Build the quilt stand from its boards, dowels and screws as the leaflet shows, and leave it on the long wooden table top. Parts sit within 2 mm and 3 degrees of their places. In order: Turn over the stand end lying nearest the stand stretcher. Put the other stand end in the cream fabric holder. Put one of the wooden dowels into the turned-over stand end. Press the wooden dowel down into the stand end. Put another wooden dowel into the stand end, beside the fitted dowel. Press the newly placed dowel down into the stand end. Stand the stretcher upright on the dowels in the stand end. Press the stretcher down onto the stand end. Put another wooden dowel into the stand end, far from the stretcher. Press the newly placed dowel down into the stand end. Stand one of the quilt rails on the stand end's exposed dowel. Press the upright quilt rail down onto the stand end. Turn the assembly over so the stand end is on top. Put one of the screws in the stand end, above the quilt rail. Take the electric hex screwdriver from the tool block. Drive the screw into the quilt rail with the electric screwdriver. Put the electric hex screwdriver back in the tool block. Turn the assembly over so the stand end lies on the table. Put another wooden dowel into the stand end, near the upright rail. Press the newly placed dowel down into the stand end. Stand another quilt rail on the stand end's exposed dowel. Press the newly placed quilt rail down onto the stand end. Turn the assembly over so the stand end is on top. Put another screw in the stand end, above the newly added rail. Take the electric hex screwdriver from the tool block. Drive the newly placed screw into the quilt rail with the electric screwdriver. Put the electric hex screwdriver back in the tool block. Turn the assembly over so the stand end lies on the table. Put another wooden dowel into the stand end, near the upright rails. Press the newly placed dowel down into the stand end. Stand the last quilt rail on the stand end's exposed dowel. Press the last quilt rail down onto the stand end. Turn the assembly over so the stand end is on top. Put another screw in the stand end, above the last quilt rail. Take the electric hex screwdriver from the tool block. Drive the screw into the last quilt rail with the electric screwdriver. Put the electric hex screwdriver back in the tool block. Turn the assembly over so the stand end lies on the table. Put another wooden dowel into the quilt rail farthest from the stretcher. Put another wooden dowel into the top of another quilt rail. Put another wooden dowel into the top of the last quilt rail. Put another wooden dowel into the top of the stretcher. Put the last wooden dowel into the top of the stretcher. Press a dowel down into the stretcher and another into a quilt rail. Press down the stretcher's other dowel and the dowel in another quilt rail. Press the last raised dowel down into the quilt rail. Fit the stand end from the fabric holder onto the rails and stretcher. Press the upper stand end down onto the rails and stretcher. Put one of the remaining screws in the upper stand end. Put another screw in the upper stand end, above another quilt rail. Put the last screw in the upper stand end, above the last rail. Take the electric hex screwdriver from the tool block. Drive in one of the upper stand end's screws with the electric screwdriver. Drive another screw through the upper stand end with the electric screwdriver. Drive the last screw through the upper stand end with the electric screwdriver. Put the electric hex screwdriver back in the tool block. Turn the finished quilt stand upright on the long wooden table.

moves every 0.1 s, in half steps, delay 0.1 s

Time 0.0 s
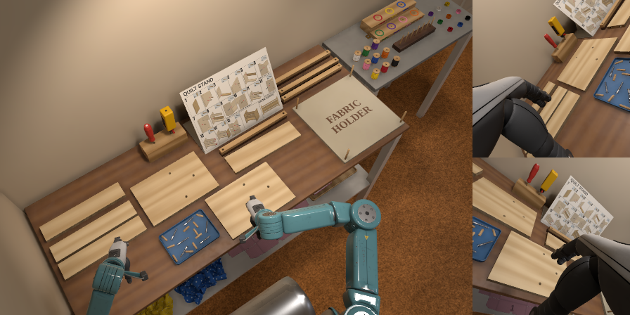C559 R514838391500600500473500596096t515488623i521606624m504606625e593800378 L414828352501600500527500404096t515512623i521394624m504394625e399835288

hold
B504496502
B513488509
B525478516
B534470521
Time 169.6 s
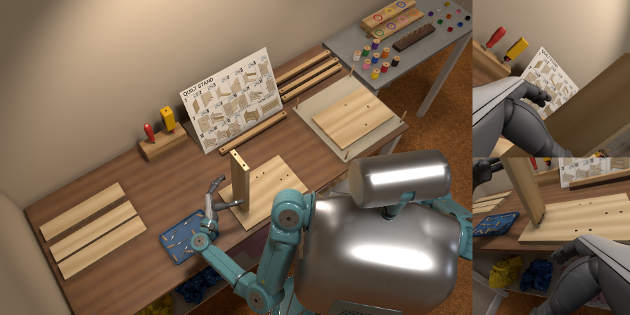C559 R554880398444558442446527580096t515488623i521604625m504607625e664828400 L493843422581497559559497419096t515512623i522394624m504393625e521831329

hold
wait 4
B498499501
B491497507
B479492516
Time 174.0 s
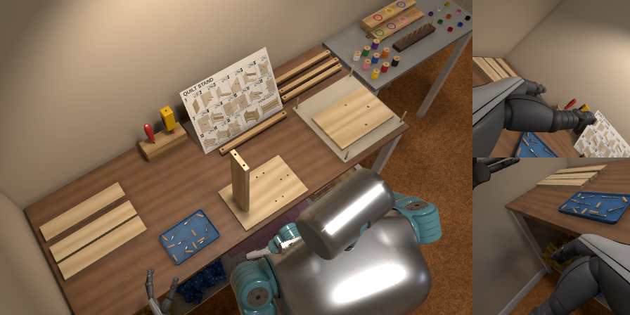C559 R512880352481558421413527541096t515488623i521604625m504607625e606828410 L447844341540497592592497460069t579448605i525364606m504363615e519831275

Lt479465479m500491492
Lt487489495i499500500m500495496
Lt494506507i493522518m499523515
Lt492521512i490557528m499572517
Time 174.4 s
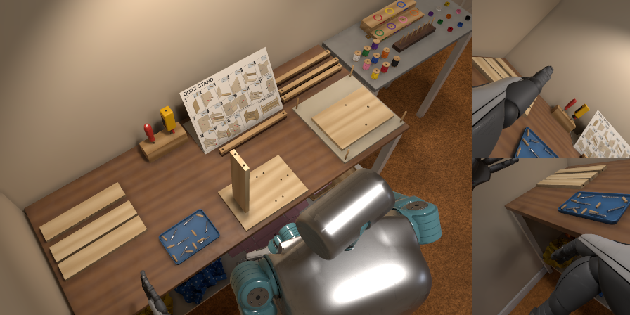C559 R512880352481558421413527541096t515488623i521604625m504607625e606828410 L447844341540497592592497460029t560399576i526361602m504350605e519831275

Lt483535511i492581521m501599483
Lt471543500i497565507m503576454
Lt473536494i501535498m502534455
Lt481524493m501507478
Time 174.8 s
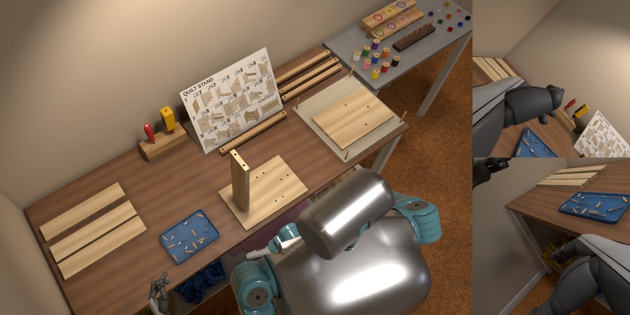C559 R512880352481558421413527541096t515488623i521604625m504607625e606828410 L447844341540497592592497460000t536438586i516442627m505454587e519831275

Lt490512498i500503499
Lt496504498m500500498
Rt507504502i500505498 Lt498502499i500504499
Rt535525501i501515493m500508499 Lm500500499
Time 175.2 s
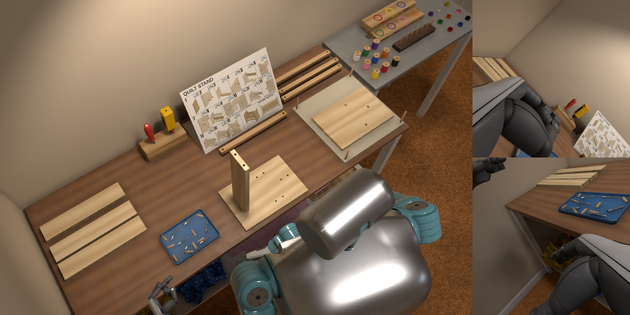C559 R512880352481558421413527541096t515488623i521604625m504607625e606828410 L447844341540497592592497460000t522455581i516448626m506456575e519831275

Rt557555488i504529483m500523495 Lt499501499i501504499
Rt551581468i505534476m500536486
Rt514588453i504525481m500535480
Rt486565462m500518487
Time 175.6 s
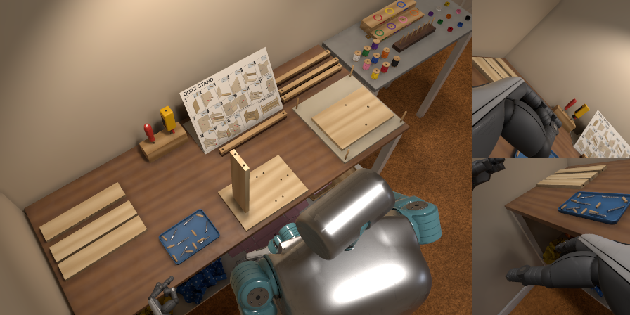C559 R512880352481558421413527541057t581568595i526637605m504643612e606828410 L447844341540497592592497460000t521456580i517452625m506456574e519831275

Rt478534480i501504495m500510491
Rt488510496i499498502m500503497
Rt494495506i493476519m499476515
Rt492480512i490443528m499426518
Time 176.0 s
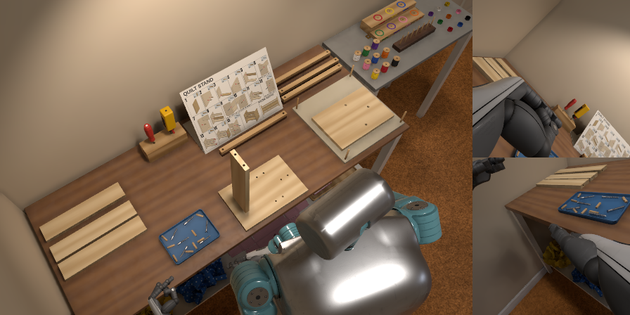C559 R512880352481558421413527541029t560601576i525639602m504651605e606828410 L447844341540497592592497460000t521456580i517452625m506456574e519831275

Rt482466511i493420520m501401483
Rt471456501i497437507m503423454
Rt473463493m502466454
Rt480475493i501488498m501493478
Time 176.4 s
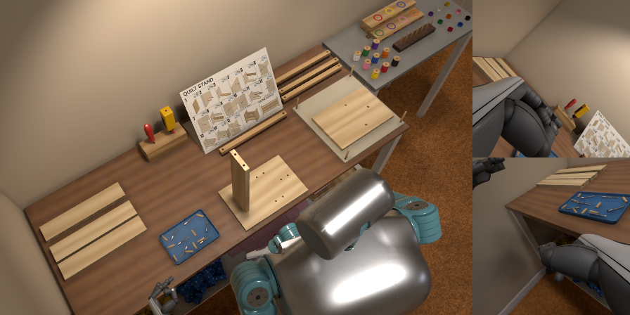C559 R512880352481558421413527541000t537562587i516559627m505546587e606828410 L447844341540497592592497460000t521456580i517452625m506456574e519831275

Rt491490497i500496499m500499493
Rt496497498
R499490512504500500500t497498499i500496499m500500499 L503494512502504504500
R498472528510500501500t498498499 L509486533503512512500
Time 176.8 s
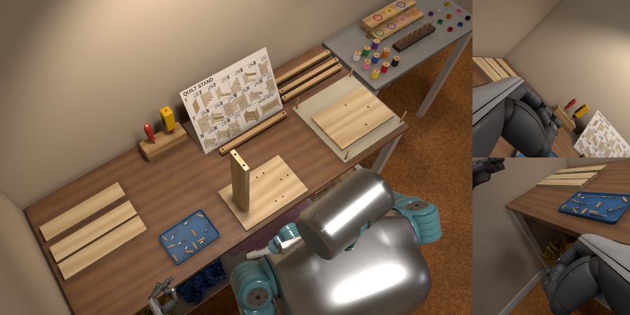C559 R512880352481559421413527542000t523546581i516552626m506543574e607827410 L447844341540497592592498460000t521456580i517452625m506456574e518832276

R496450544518498504500i501497499 L518476552506522523500
R495432554524496504500 L525466562507528531500
R495420558530496505500i500499500 L530460569509534535500
R495412562534496505500 L536456573511538539500
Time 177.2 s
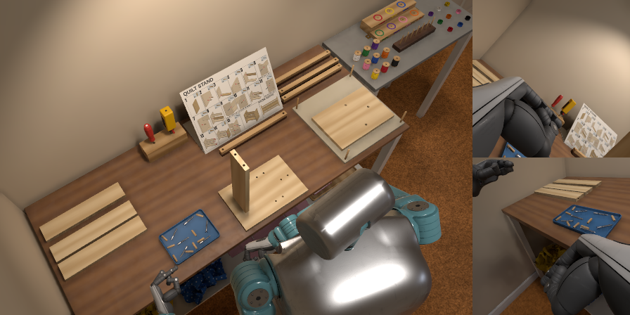C559 R511869362480569430412519543000t521544581i518548625m506544574e607820418 L452838352555502584583515446000t521456580i517452625m506456574e511835280

R494408566534494503500 L538454575511538541500
R494406566534494503500 L538452577511538541500
R494406566534494505500 L538452577511538541500
R495408564536494505500 L540452578511540541500
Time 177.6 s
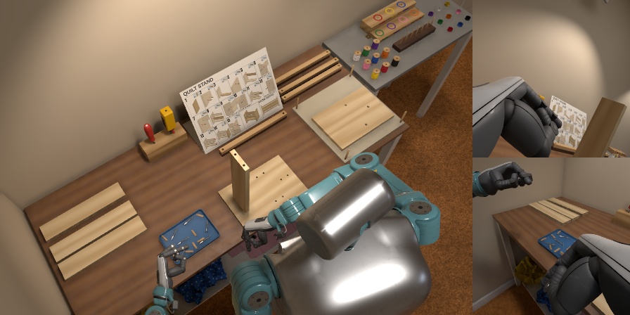C559 R510850376480583449410505543000t521544581i517547624m506544574e606805428 L461829368574515566556541428000t521456580i517452625m506456574e498838287

R494408566536494505500 L540452578511538541500
R495408564534494505500 L540450578511538541500
R495408564534494505500 L540452578509538541500
R495410564534494503500 L540452578509538541500
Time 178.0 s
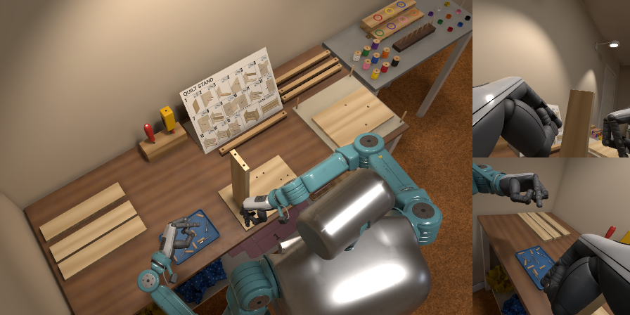C559 R509831391478593470408491539000t521544581i517547624m506544574e605787434 L470819383582535545519558421000t521456580i517452625m506456574e481837300

R494410566536494503500 L542452578511538539500
R494410566536494505500 L542452578511538539500
R496410566534496505500 L542452578511538541500
R496410566534496505500 L544450576511536541500
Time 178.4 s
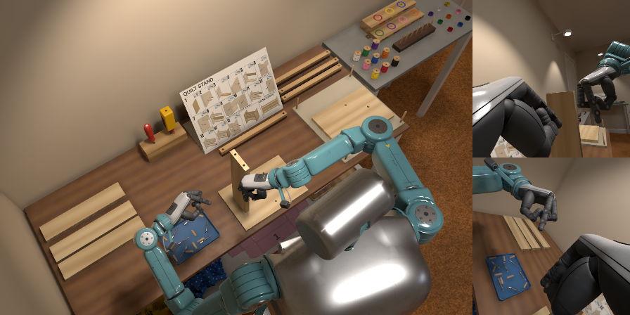C559 R508813405476597494407479531000t521544581i517547624m506544574e607770437 L478810399579556525479563425000t521456580i517452625m506456574e464830320

R495410564534494505500 L544450576511536539500
R495412564534494505500 L544450578511538539500
R496440552530496505500 L545450578511538541500
R499480536520498504500 L547450578513538541500
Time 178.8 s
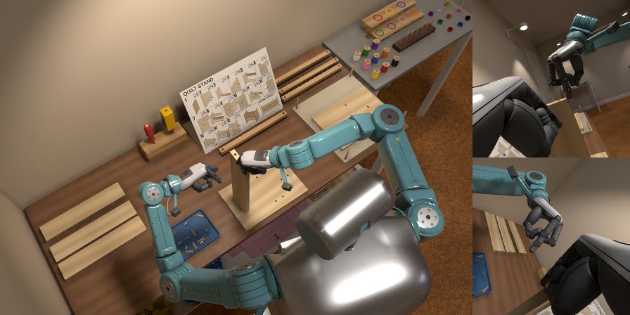C559 R506793421472594518407469521000t521544581i517547624m506544574e610759436 L488800417562578508438555444000t521456580i517452625m506456574e456816346

R500512518510498501500 L546452576513536541500
R499524506 L546452574511536541500
R500520500 L539470560509530533500
R500510498 L527498540506520521500
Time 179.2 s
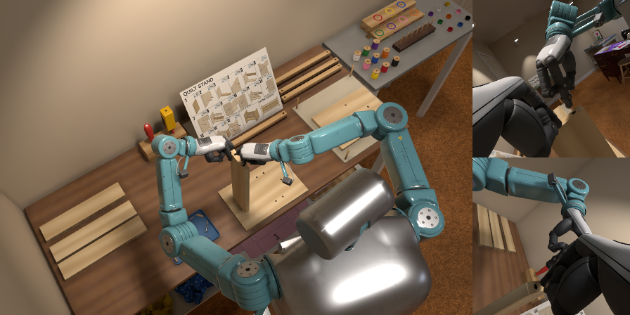C559 R506796423472593522407468518000t521544581i517547624m506544574e611760437 L496792430541591501415539465000t521456580i517452625m506456574e460798370

L512520519503510510500e505484512
L501526506e491498493
L498520500502500500500e491504489
L500510500
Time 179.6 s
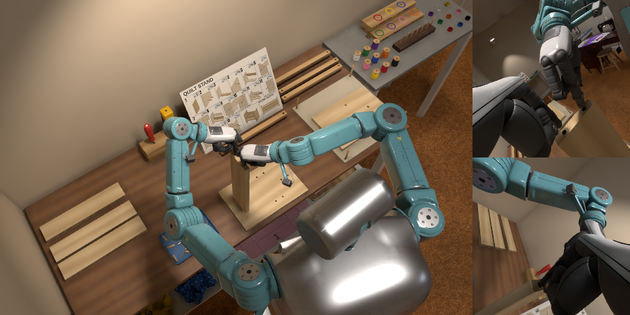C559 R506797423472593522407468518000t521544581i517547624m506544574e611761437 L498796434534594500410533472000t521456580i517452625m506456574e461797371

hold
hold
hold
R498502502 L500502500
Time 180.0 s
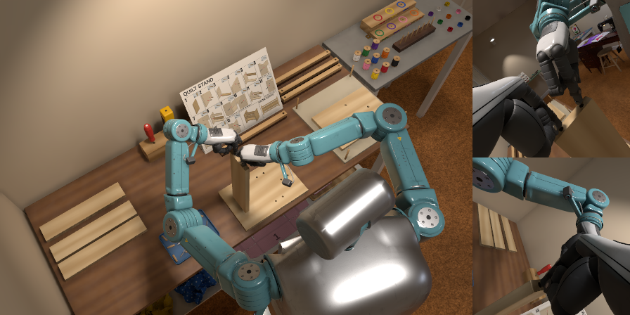C559 R506797423472593522407468518000t521544581i517547624m506544574e611761437 L498797434534594501410533472000t521456580i517452625m506456574e461797370

R496504504 L500506500
R498510504 L500510502
R498514502 L500514502
R500514500 L502516500
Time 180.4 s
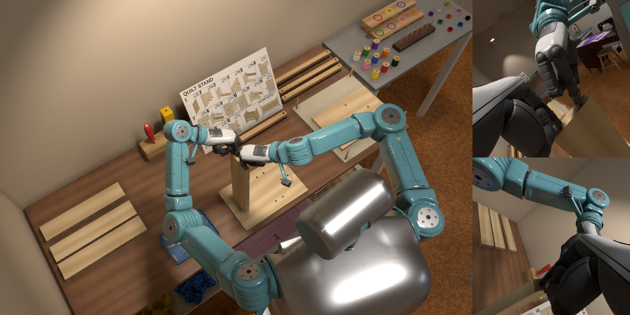C559 R506798424471593522407467518000t521544581i517547624m506544574e610762437 L498798434535594501410534472000t521456580i518452625m506456574e461798370

R500518500 L500520500i500501500
R500522502 L498522502
R498524504i500502501 L498526502
R498528504 L500528502
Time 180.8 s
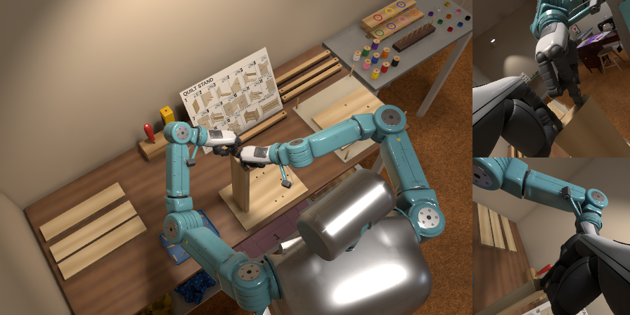C559 R506799423471593523408466518000t521544581i517547624m506544574e610763437 L498799434535594502410534472000t521456580i518453624m506456574e461799370

R498530504 L500532502i499499500
R498534504 L498536502
R498538504 L498538504
R498540504 L498540504i499498501
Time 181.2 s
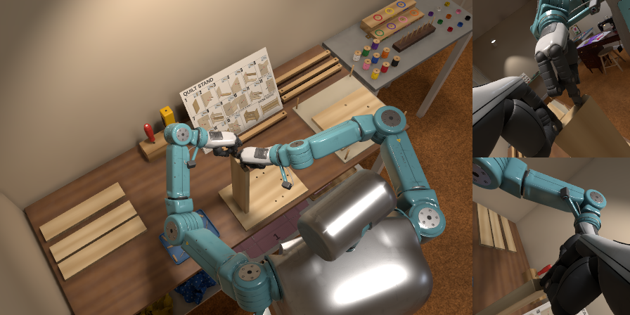C559 R506800423470592523408465518000t521544581i517548625m506544574e611764437 L498801434536593502410535472000t521456580i517454624m506456574e461800369

R498544504i499502501 L498544504
hold
R496540506i500501500 Li499497501
hold
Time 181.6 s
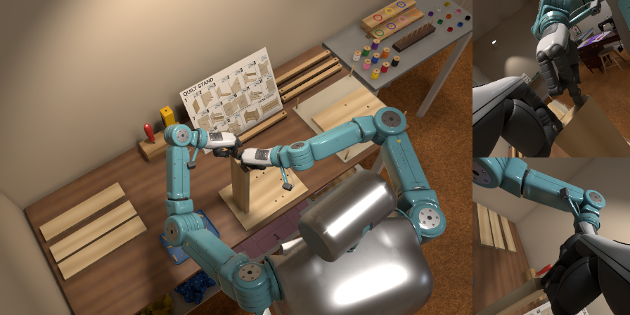C559 R506801423469592523408465518000t521544580i517548624m506544574e611765437 L498801434536593503411535472000t521456580i517453624m506456574e461800369

Ri499503501 Li499497501
hold
L500540504
Ri500501500
R493542507 L499544506i499497501
R493546507 L499550506
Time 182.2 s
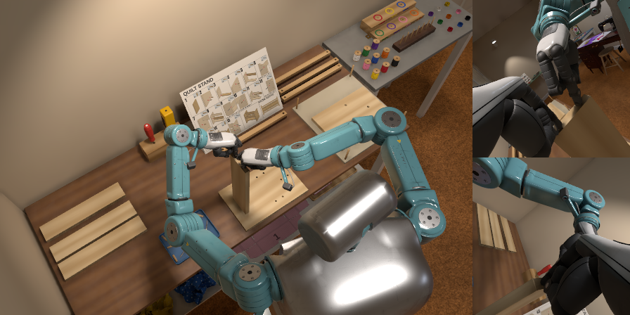C559 R506801423469592523408465518000t521544581i517548624m506544574e611765437 L498801434536593503411535472000t521456580i517453624m506456574e461800369

R493548507 L499552508i499497501
Ri500502501
hold
hold
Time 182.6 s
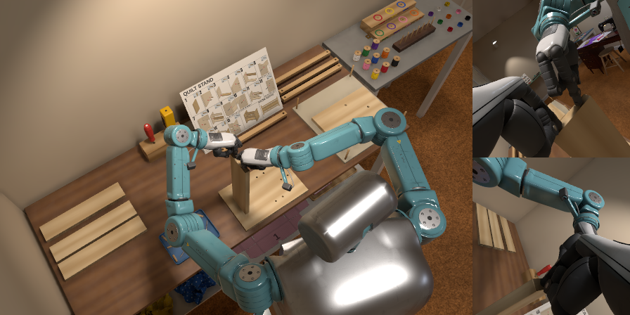C559 R506801423469592524408464518000t521544580i517548624m506544574e611766437 L498802434536593503411536473000t521456580i517453624m506456574e461800369

Ri499503501 Li499496501
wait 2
R493552507 L499550508i499495502
R493556509 L499552510
hold
R493556509
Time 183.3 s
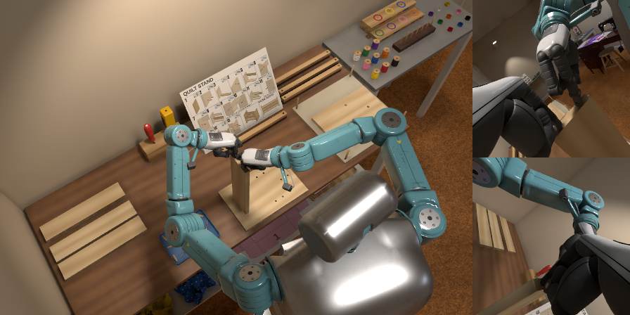C559 R506801423468592524409463518000t521544580i517549625m506544574e611766437 L498801434536593503411536473000t521456580i517454624m506456574e461800369

Ri500501500
hold
hold
hold
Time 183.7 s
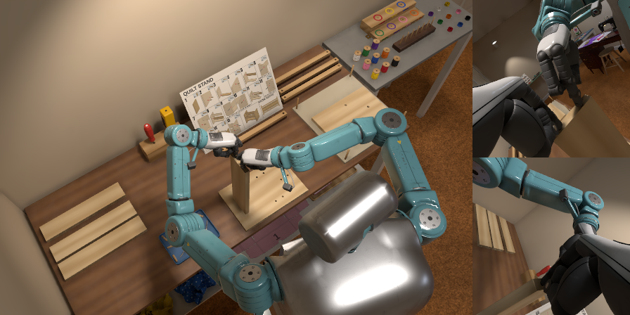C559 R506801423468592524409463518000t521544580i517549625m506544574e611766437 L498801434536593503411536473000t521456580i517454624m506456574e461800369

R496518504498500496500i500499499 L498516504498500504500
R498482500500500500500 L498482502500500500500
R496462500i500498499 L500462500
R500450496i500499500 L504452496i500501500
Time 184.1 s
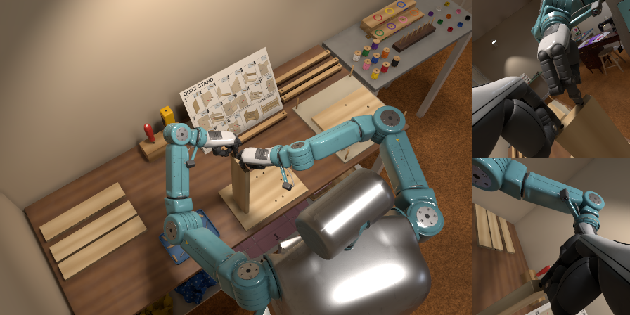C559 R506798424467592524409463518000t521544580i517548624m506544574e611764437 L498798435537593503411536472000t521456580i517449626m506456574e461799370

R504464494 L504464494i500503499
R502480500i500498500 L500482500
R498494504i500497499 L498494504
Ri500498500
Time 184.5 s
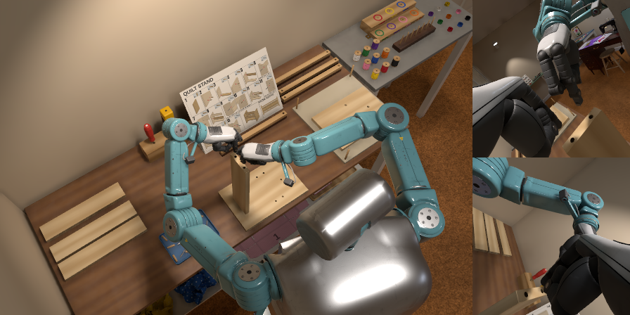C559 R506792423468592524409463518000t521544580i517547624m506544574e612760437 L498793434536593503411536473000t521456580i517453624m506456574e461796371

Ri500501500
Ri500501501
hold
Ri500501500
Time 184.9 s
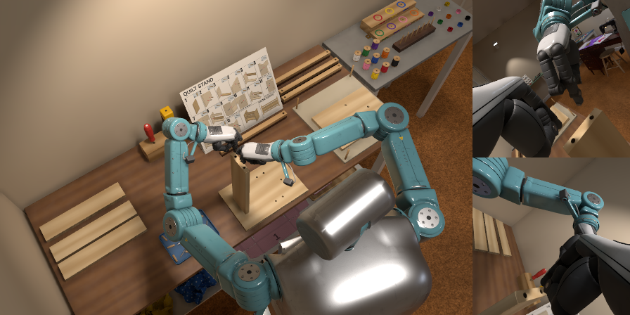C559 R506792423468592524409463517000t521544580i517547624m506544574e611760437 L498792434536593503411536473000t521456580i517453624m506456574e461796371

hold
R500504502 L500504500
R500504502
hold
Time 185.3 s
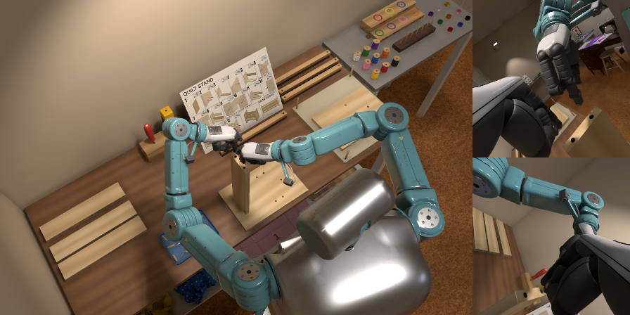C559 R506793423468592524409463517000t521544580i517548624m506544574e611760437 L498793434536593503411536473000t521456580i517453624m506456574e461796371

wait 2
Lt500500502i499496501
Lt499502518i498484504
Lt497519538i497464504
Lt495542541i498454501
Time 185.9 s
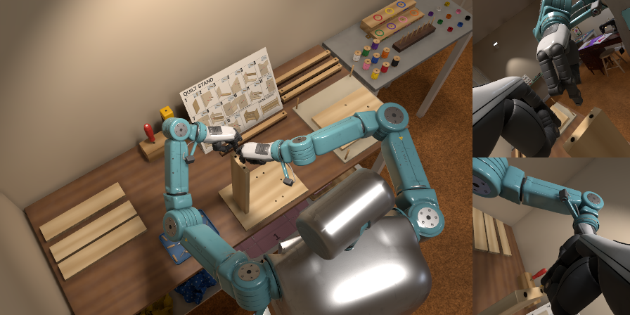C559 R506793423468592524409463517000t521544580i517548624m506544574e611760437 L498793434536593503411536473005t519464609i515431629m506456574e461796371

Lt496552525i500459497
Lt498539506
Lt499518498
Lt499507498i500493498
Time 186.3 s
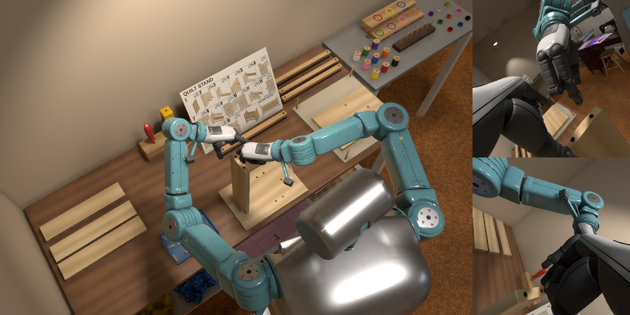C559 R506793423468592524409463517000t521544580i517548624m506544574e612760437 L498793434536593503411536473067t516509624i515398625m506456574e461796371

hold
hold
L498500498500498500500t500498500i500501500
L483500489498492502500t500490501i500506501
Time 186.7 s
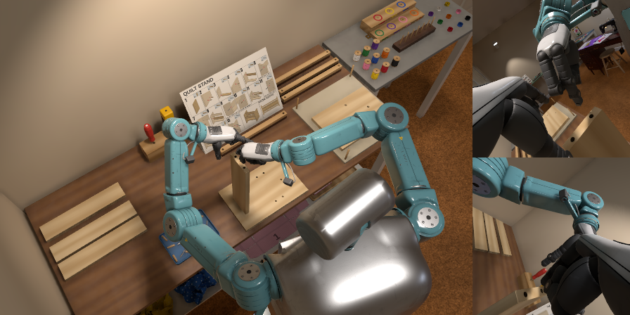C559 R506793423468592524409463518000t521544580i517548624m506544574e612760437 L498793434536593503411536472070t515511623i515396624m506456574e460796371

L462498477494482503500t500485501i500511501
L439494461490472505500t500492501i500510500
L424490449488464505500t500494500
L415488443487456507500t500487501i500506501m500500499
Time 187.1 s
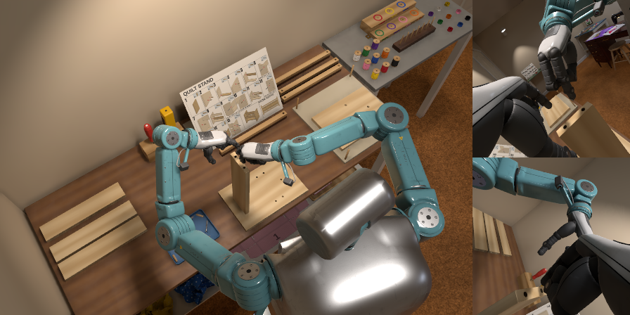C559 R506793423468592524409463517000t521544580i517548624m506544574e612760437 L487792426532595504417530454051t515499624i515410626m506456574e453797361

L407488438485454507500t500498500i499500500m501500500
L403486436483454507500m501500500
L403486436483452507500i500498499m500500501
L405486436485452509500m499500500
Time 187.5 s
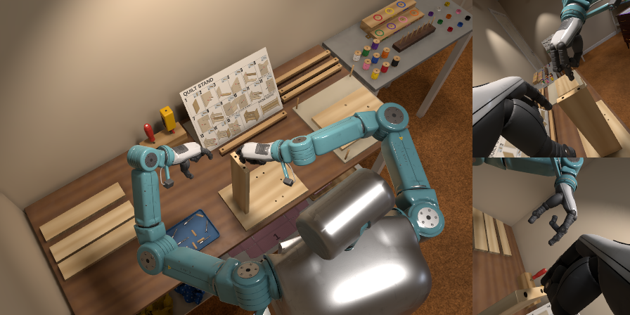C559 R506793423468592524409463517000t521544580i517548624m506544574e612760437 L467789413526596503436520426048t515496625i515410626m507456574e443795343

L405488436485454509500e467466413
L407490438483454507500
L415500443483454507500
L447536457485458507500
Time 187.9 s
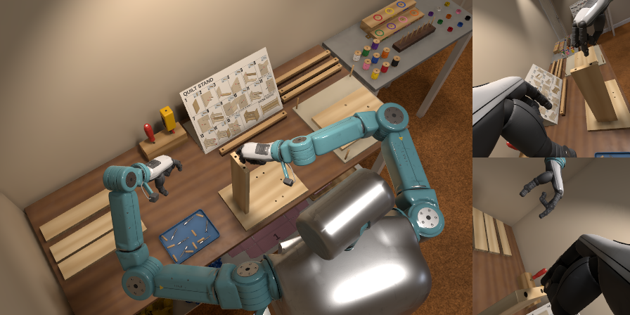C559 R506793423468592524409463517000t521544580i517548624m506544574e612760437 L447787400521598500464508407049t515497625i515410626m506456574e437788326

L482578472487464507500
L504604482489468507500
L511612485490468505500e512516429
L515616487490468505500e515526445
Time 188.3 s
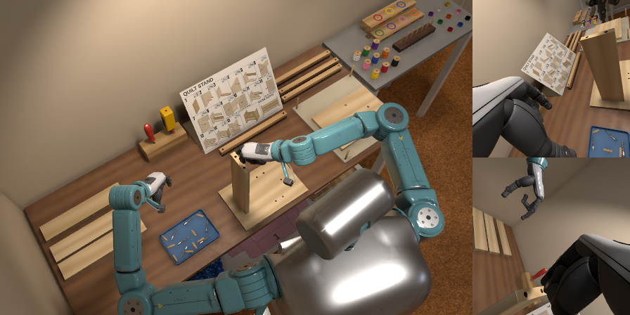C559 R506793423468592524409463517000t521544580i517548624m506544574e612760437 L446806395517599497489498401049t515497625i515410625m506456574e438789309

L515618487490468505500e518536457
L515618487490468505500e521542468
L513616485490468505500
L513616485490468505500
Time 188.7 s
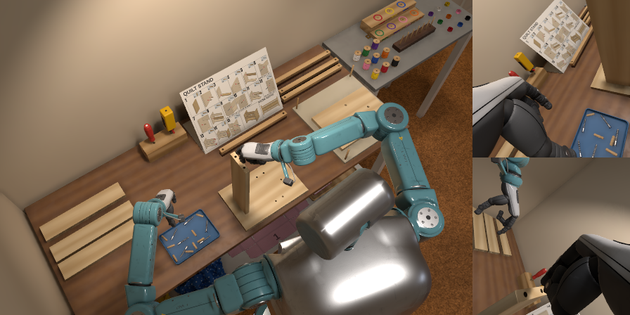C559 R506793423468592524409463517000t521544580i517548624m506544574e612760437 L448831392514599493513491401049t515497625i515410626m506456574e443797302

L513616487490468505500
L513616487489468507500
L513616487489468507500
L513614487490468505500
